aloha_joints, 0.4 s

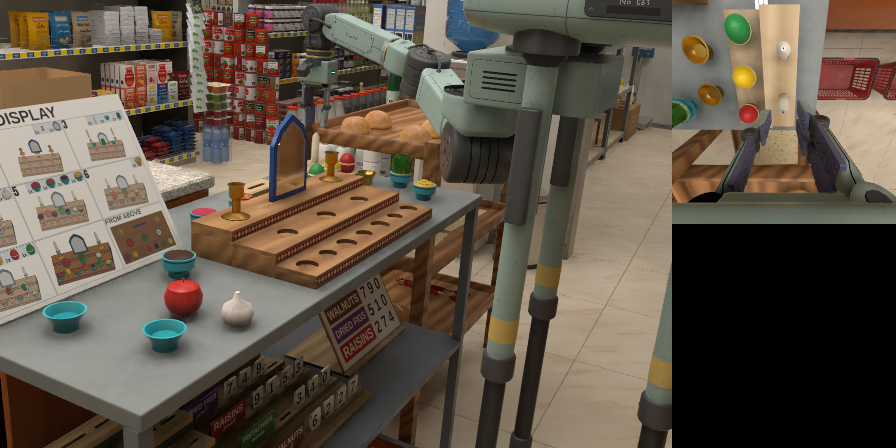R joints 57 104 -84 43 -84 104 -103, 776 -384 142, -1 1 -100, 100 -1 -1, 32. Torso joints 611. Base. Camera -164 1206 475, 45 -83 -31, -87 -49 5
[0.994, 1.810, -1.468, 0.743, -1.473, 1.823, -1.790, 0.27, 0.611, 0.000, 0.000, 0.000]

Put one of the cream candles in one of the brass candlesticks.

[1.020, 1.782, -1.473, 0.794, -1.478, 1.794, -1.769, 0.27, 0.611, 0.000, 0.000, 0.000]
